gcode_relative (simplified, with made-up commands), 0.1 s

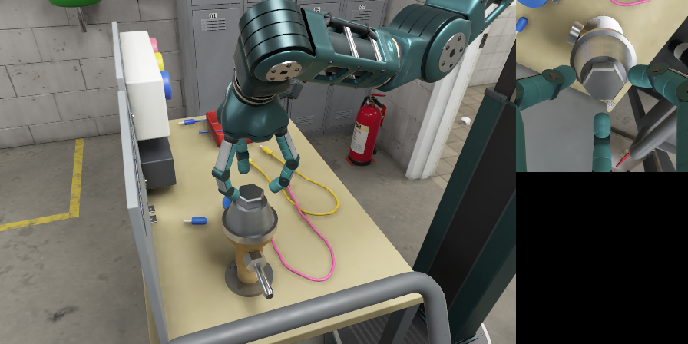R 608 34 229, 0 0 -100, 8 100 0, 56, tips 0 -36 152, 31 18 153, -32 18 153. Camera 781 454 583, -32 -73 -60, -92 39 3

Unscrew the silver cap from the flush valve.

G91 G1 X-0.3 Y0.9 Z-2.9 A0.0 B0.0 C0.0 S47.3
M100 (thumb) 0.0 1.0 -1.0
M100 (index) -2.0 -1.0 -1.0
M100 (middle) 2.0 -1.0 -1.0
